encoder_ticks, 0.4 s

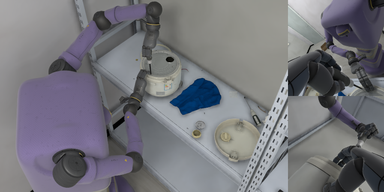R joints 56 -9 -87 80 -66 -39 110, 450 272 145, 60 72 -34, 21 26 94, 53, tips 17 5 106, 26 74 107, 7 74 107. L joints 120 42 -88 75 135 -103 -70, 471 247 346, 5 9 -99, 43 90 10, 21, tips 16 -20 105, 26 -57 106, 7 -57 106. Torso joints 354. Camera 282 -862 1445, 8 61 -79, 98 -20 -6
2691,1949,1061,2954,1297,1605,3299,53,17,5,106,26,74,107,7,74,107,3412,2529,1043,2907,3583,876,1248,21,16,-20,105,26,-57,106,7,-57,106,354

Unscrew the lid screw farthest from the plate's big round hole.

2692,1948,1062,2952,1294,1607,3301,38,18,35,101,26,54,103,7,63,106,3474,2599,974,3008,3532,1052,1546,6,21,-57,89,26,-34,95,7,-45,102,353
